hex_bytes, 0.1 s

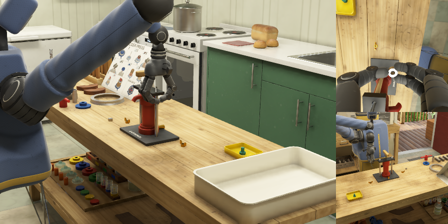R -37 555 2009, 0 100 0, -85 0 -53, 11, tips 0 -19 158, 15 14 160, -15 16 160. Camera 742, 0 28 96, 100 0 0

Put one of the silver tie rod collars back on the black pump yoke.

720795737800800800FFF800800800800800800800800800
